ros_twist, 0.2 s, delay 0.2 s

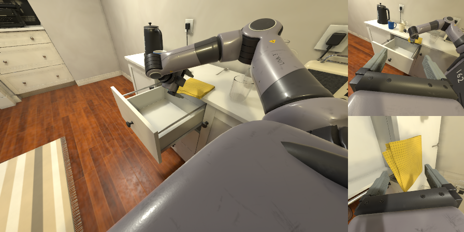R 470 -422 839, 7 -79 -61, 7 -61 79, 94. L 353 82 1024, 40 -89 -22, -91 -41 -3, 94. Camera 122 -55 1095, 57 -49 -66, -65 -76 0

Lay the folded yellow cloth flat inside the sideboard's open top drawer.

right_twist: {linear: {x: 0.004, y: -0.065, z: -0.004}, angular: {x: 0.00, y: 0.00, z: 0.00}}
right_gripper: {position: 0.055}
left_twist: {linear: {x: 0.000, y: -0.001, z: 0.000}, angular: {x: 0.00, y: 0.00, z: 0.00}}
left_gripper: {position: 0.094}
